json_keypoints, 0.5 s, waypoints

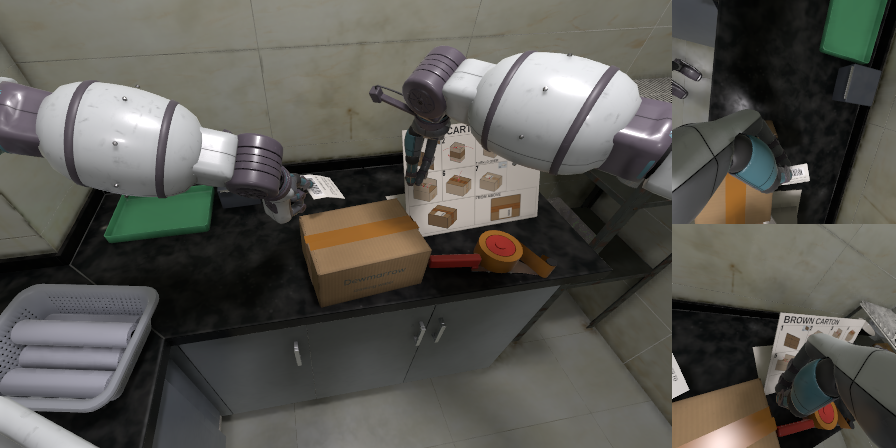R 778 73 243, -20 3 -98, 97 -15 -20, 0, tips 21 51 152, 29 64 155, 6 61 153. L 677 296 222, 92 -19 -34, 29 -22 93, 0, tips 22 -51 152, 26 -66 154, 9 -55 79. Base. Head 20 46. Camera 157 28 701, 65 24 -72, 35 -94 0
{"right": {"points": [802.5, 69.5, 360.7, 768.8, 74.8, 245.3, 788.1, 71.8, 241.2], "thumb": [20.7, 50.9, 152.3], "index": [29.2, 63.9, 154.7], "middle": [5.7, 60.7, 152.7]}, "left": {"points": [565.8, 318.3, 262.2, 679.6, 293.9, 231.3, 673.8, 298.3, 212.7], "thumb": [21.7, -50.7, 152.4], "index": [25.6, -66.2, 154.1], "middle": [8.5, -55.0, 79.4]}, "base": [0.0, 0.0, 0.000], "head": [0.358, 0.799]}

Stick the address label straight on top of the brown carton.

{"right": {"points": [802.6, 69.3, 360.6, 768.9, 74.7, 245.2, 788.3, 71.6, 241.1], "thumb": [20.7, 50.3, 152.2], "index": [30.2, 62.3, 153.8], "middle": [5.7, 62.9, 153.9]}, "left": {"points": [571.3, 283.9, 294.3, 668.4, 223.3, 256.8, 663.4, 229.9, 238.5], "thumb": [24.7, -59.7, 149.4], "index": [26.8, -57.5, 150.9], "middle": [8.5, -56.0, 78.4]}, "base": [0.0, 0.1, 0.000]}
